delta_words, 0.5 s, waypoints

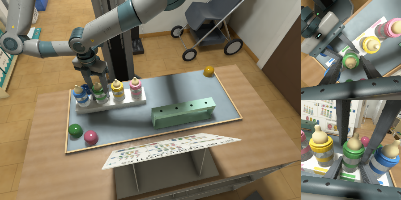R -242 696 534, 24 53 -81, -96 0 -28, 57. L -242 631 535, 0 100 0, 94 0 -33, 68. Base. Camera 764, 0 80 59, 100 -1 0

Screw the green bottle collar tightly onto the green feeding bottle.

R right 0 tipaway 0 close 4 L right 0 ccw 66 B500500500
